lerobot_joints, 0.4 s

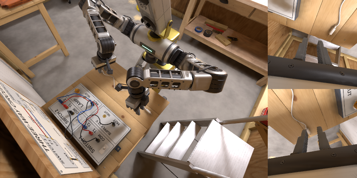R joints 136 16 -111 93 -56 97 -10, 400 -84 136, 6 -27 -96, 97 -21 12, 24. L joints 135 36 -117 95 -67 99 -34, 441 222 136, 6 26 -96, -99 -11 -9, 24. Torso joints 238. Base. Camera 650 340 737, -40 -31 -86, -66 75 4
{"right_j1.pos": 135.8, "right_j2.pos": 15.9, "right_j3.pos": -111.4, "right_j4.pos": 93.3, "right_j5.pos": -56.0, "right_j6.pos": 96.5, "right_j7.pos": -10.5, "right_grip.pos": 22, "left_j1.pos": 135.5, "left_j2.pos": 35.7, "left_j3.pos": -116.8, "left_j4.pos": 95.1, "left_j5.pos": -66.7, "left_j6.pos": 99.4, "left_j7.pos": -33.5, "left_grip.pos": 22, "t1.pos": 237.7, "forward.pos": 0.0, "left.pos": 0.0, "turn_left.pos": 0.0}

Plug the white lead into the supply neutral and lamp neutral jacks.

{"right_j1.pos": 136.4, "right_j2.pos": 16.1, "right_j3.pos": -116.8, "right_j4.pos": 102.2, "right_j5.pos": -58.0, "right_j6.pos": 102.8, "right_j7.pos": -15.3, "right_grip.pos": 22, "left_j1.pos": 137.8, "left_j2.pos": 31.2, "left_j3.pos": -121.2, "left_j4.pos": 107.9, "left_j5.pos": -68.4, "left_j6.pos": 103.6, "left_j7.pos": -28.1, "left_grip.pos": 22, "t1.pos": 237.4, "forward.pos": -0.1, "left.pos": 0.0, "turn_left.pos": 0.0}
